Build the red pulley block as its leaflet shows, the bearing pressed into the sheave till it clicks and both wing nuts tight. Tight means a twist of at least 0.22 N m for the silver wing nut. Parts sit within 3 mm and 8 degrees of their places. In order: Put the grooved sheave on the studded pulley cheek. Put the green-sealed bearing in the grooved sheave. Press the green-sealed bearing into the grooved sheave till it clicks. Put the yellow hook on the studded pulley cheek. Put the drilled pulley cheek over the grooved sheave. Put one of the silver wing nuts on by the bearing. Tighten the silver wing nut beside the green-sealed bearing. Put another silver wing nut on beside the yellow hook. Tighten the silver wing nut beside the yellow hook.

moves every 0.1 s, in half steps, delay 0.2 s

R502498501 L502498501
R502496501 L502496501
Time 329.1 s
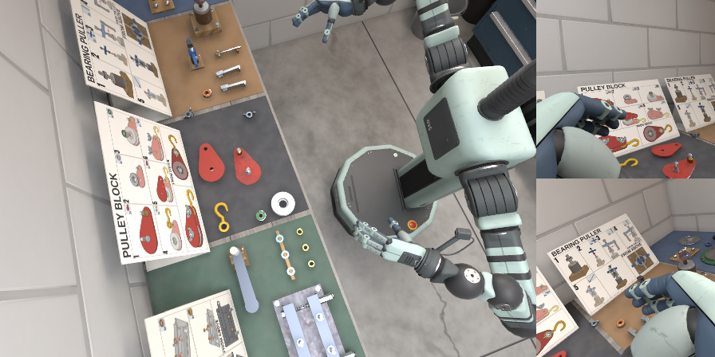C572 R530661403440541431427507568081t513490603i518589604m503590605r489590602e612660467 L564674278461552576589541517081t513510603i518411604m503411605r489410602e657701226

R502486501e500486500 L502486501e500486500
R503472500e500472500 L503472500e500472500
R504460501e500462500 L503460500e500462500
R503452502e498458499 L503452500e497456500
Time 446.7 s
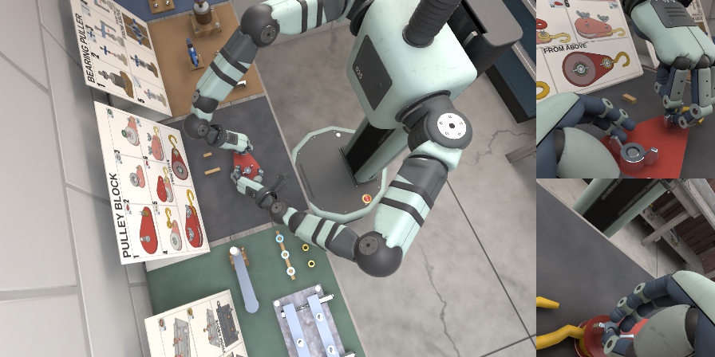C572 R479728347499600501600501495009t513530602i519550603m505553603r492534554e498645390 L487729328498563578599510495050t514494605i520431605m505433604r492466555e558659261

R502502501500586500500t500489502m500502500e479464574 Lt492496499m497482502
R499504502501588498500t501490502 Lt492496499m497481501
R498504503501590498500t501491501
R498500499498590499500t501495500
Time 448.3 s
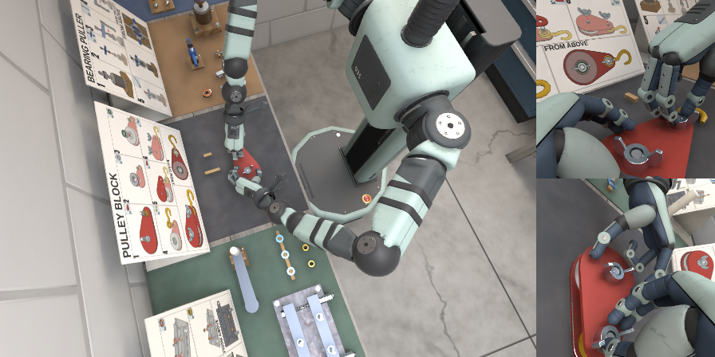C572 R480728346500600501490501401013t510527604i520550604m505555605r492534551e493631420 L486730328498563578600508495054t515492604i520431605m505421606r492466555e557658261

R502500501500562500500t503499500i500502500m499500500r500501501 Lt486491498m500516498
R502502501500566500500r500500502 Lm500518497
R499502502500566500500i500503500m499500500 Lm499519497
R499502502500564500500t505498502r500500502 Lt485493498m499521497
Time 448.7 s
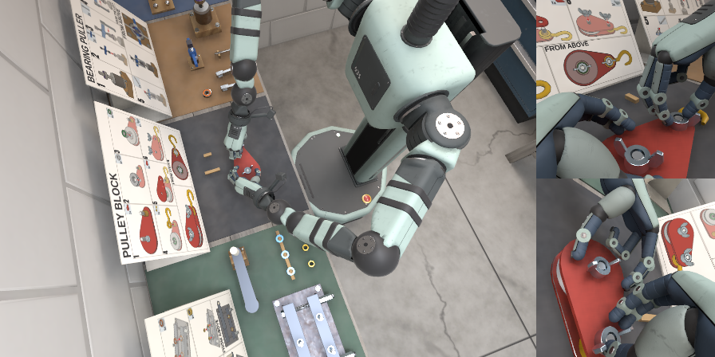C572 R480728346500600501456501410015t508526603i519553605m506556605r492535550e493629419 L486730328498563578600509495052t515491605i520431605m506422606r492466555e557658261

R499502502502566501500e510504444 Lm499522496
R498502503502566501500m499499500 Lm500523496
R499502504502548501500r500499501 Lt485493498m500524495
Ri500498500 Lm500525494
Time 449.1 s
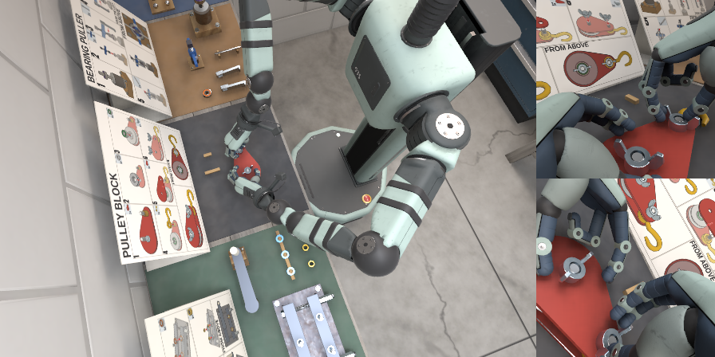C572 R480728345500600500420500440016t504527603i520555605m506557605r492535553e495628409 L485730328498563578599509495051t514490605i520431605m505423606r492466555e557659261

R500502507500508500500 Lt484494497m499526493
Lm499526493
Rr500500501 Lm499527492
R500504507503502500500t511497501 Lm499528492
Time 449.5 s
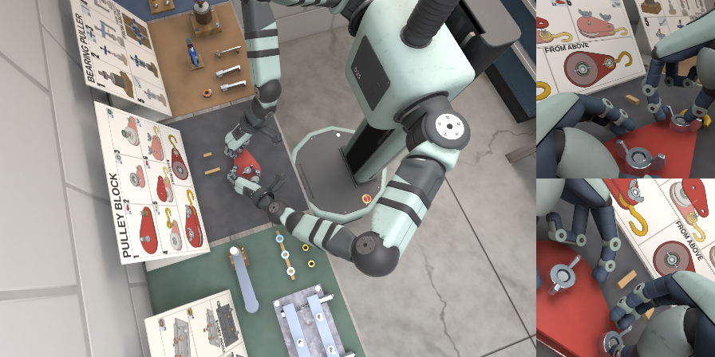C572 R480728345499600499412499452015t501527603i520554605m507556605r492534554e497629403 L485729328498563578599509495050t513490604i520431605m505424606r492466555e557659261

R500504507503484500500t511496502i500501501m499500500 Lm499528492
R500502507500458500500t511492502i500505501m499504500 Lt485498498
R500502507498442499500t510489502i500509500m499507500r500500501 Lt485501499m500501500
R501502506500436500500t508489501i500509500m499507500 Lt485501499m500497501
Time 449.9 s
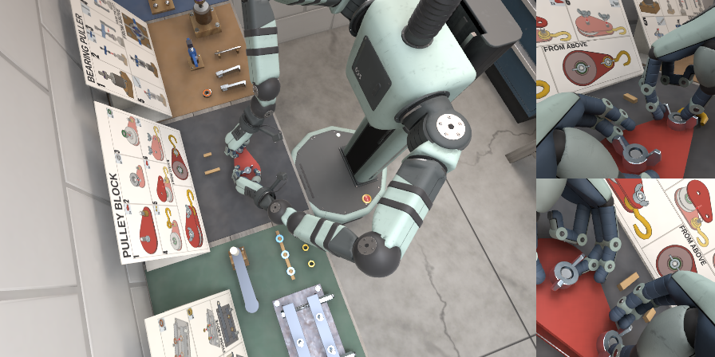C572 R480728345499600501417500444016t504527603i520554605m507556605r492534554e496629404 L486730328498563578599509495034t513486604i520431605m505447600r492466555e557659261

R504504505500434500500t506488501m499505500 Lt485502499m501494503
R505502504498436499500t505487501m499502500 Lt486503498m501492503
R502490501498454499500t504490501 Lt486504498m501489503
R499478502t500498500 Lt486506498m500488502
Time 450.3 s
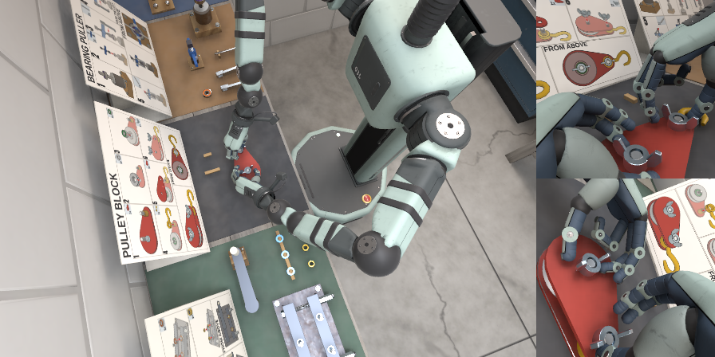C572 R480728346499600501451501413034t512517604i520563606m505564606r492534555e494629416 L486729328498563578600509495036t513486604i520431605m505444602r492466555e558658261

R499472502t498502500 Lt486506499m500489502
R502470501 Lt486507499m499491502
R502478501t499503500 Lt486508499
hold
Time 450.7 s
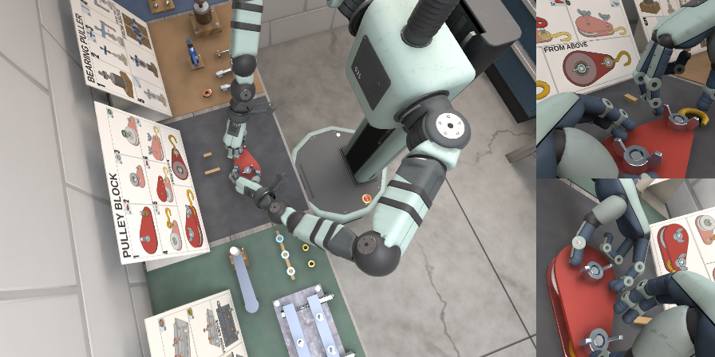C572 R480724347500600501464500407038t513513605i520564606m505564606r492534555e494627420 L486729328498563578599509495043t512487604i520431605m506431605r492466555e557658261

Lt487509498
R500500500 Lt487510498m499499500
Lt487510498
Lt488511498m499500500
hold
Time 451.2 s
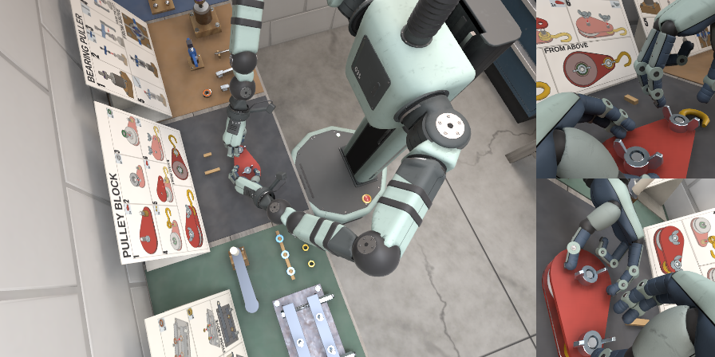C572 R480722347500600501464500407036t513515605i520564606m505564606r492534555e495625421 L486729328498563578599509495046t512488604i520431605m505428605r492466555e557658261

Lt488512499m499501500
R503500500 Lt488512499
Lm499501500
hold
Lt488511498m499501500
R498494506497500500500t500498500i500502500m500502500 L510510500m499502500
R494476521491506498500t500494500i500506500m500505500 L510490500
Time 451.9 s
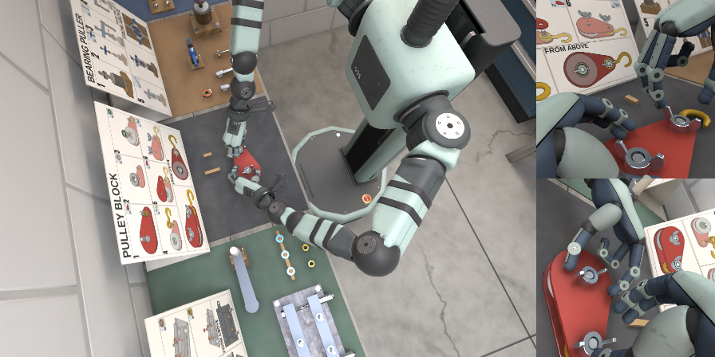C572 R480722346500600501464500407036t513515605i520564606m505564606r492534555e495625420 L485729328498563578599509495048t513490605i520431605m505429605r492466555e557658261

R490456543484512495500t500491500i500509500m500508500e504494581 L511462496496498502500
R484444571475518493500t500490500i500510500m500510500 L515430481495496506500t493505498m500501500
R480438593469522491500 L522412461492492511500t506495501m501500500
R478442601467522490500 L534420435489490514500t510492501e591462463
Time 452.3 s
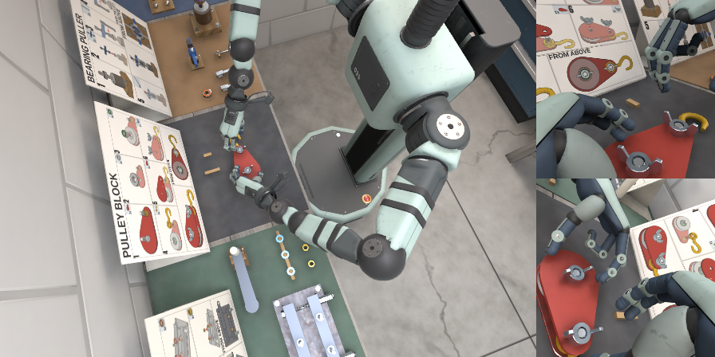C572 R478715352502600492458493409050t513509605i520571606m505570606r492534555e496623429 L487724327497564577599510496057t502500603i520431605m504431605r492466555e559655260

R477446603467522490500 L543428414488488516500t509492501e616476463
R478448599469524491500 L545434404488488516500
R476448597469524491500 L545436404488488516500
R477448600469522491500 L544436405488488516500
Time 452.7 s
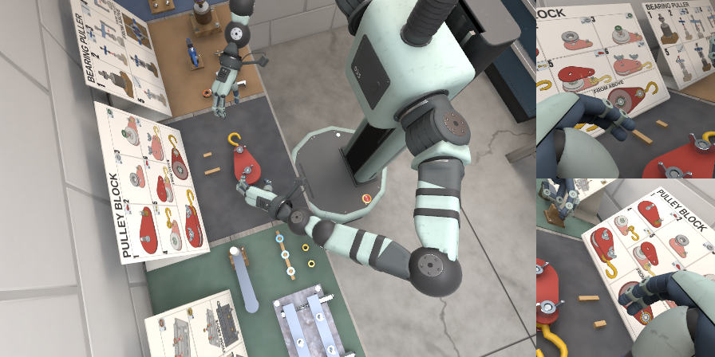C572 R473703373505594467442476422060t513503605i520576606m505576606r492534555e505627462 L494707311483569570598520503049t511493604i520431605m505431605r492466555e579646252

R477450603470522490500 L544436405488488516500
R475450602470524490500 L545436404488488516500
R480452593472522491500e581638549 L543440410489488514500
R484464574478516493500e559602522 L534454425492492511500
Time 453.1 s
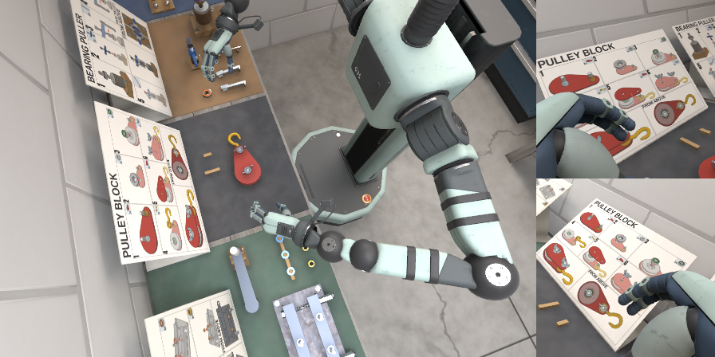C572 R468691394504583445428464441060t513503605i520576606m505576606r492534555e525642487 L503693290468572562594533511048t512492604i520431605m505431605r492466555e608651250

R488478556484512495500e538552509 L523468447492494507500
R492488527 L511484473
R498496509498502499500 L504496491499498502500
hold
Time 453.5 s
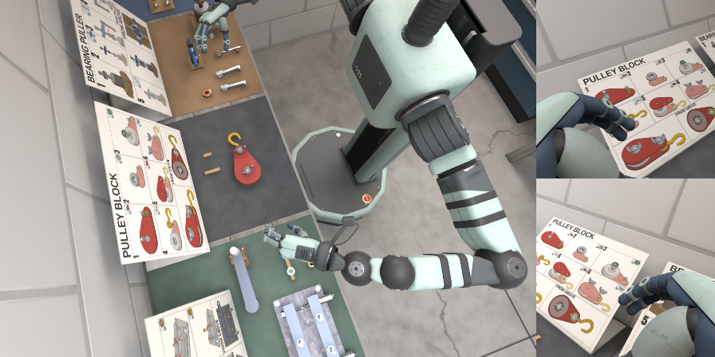C572 R464684408500573432420459456060t513503605i520576606m505576606r492534555e539664494 L510684276459573555590540514048t512492604i520431605m505431605r492466555e621663254

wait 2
L502498501
hold
R503498502
hold
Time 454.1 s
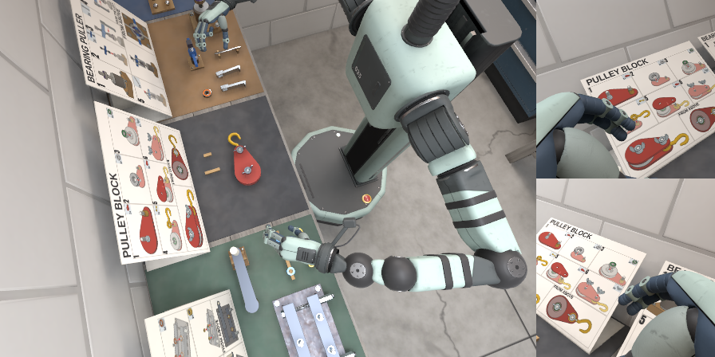C572 R464684408500573432420459456060t513503605i520576606m505576606r492534555e539665494 L510684275458573555590541514048t512492604i520431605m505431605r492466555e622664255

hold
hold
hold
hold
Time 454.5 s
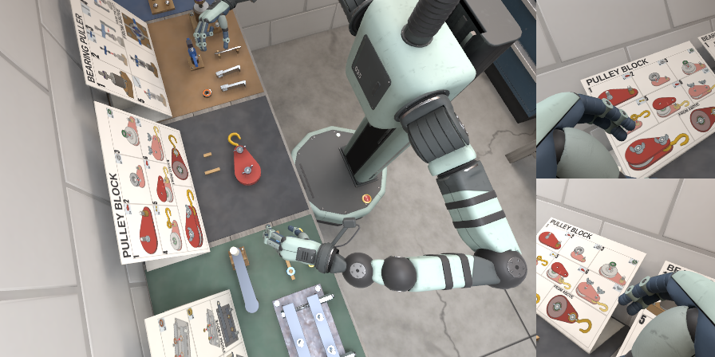C572 R464684408500573432420459456060t513503605i520576606m505576606r492534555e540665494 L510684275458573555590541514048t512492604i520431605m505431605r492466555e622664255

hold
hold
hold
hold
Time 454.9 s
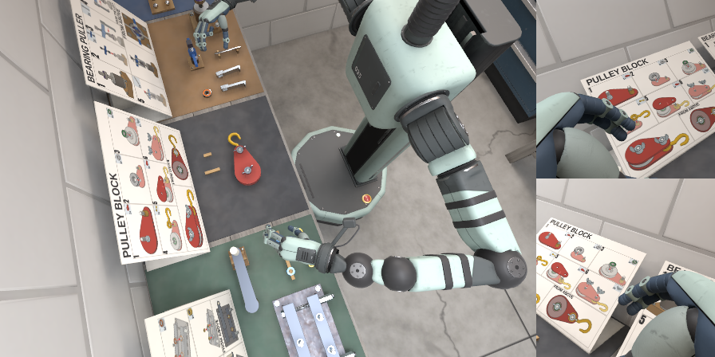C572 R464684408500573432420459456060t513503605i520576606m505576606r492534555e540665494 L510684275458573555590541514048t512492604i520431605m505431605r492466555e622664255

hold
hold
hold
hold
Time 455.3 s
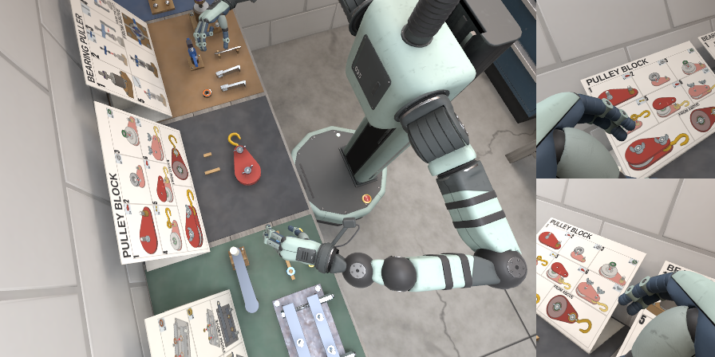C572 R464684408500573432420459456060t513503605i520576606m505576606r492534555e540665494 L510684275458573555590541514048t512492604i520431605m505431605r492466555e622664255

done
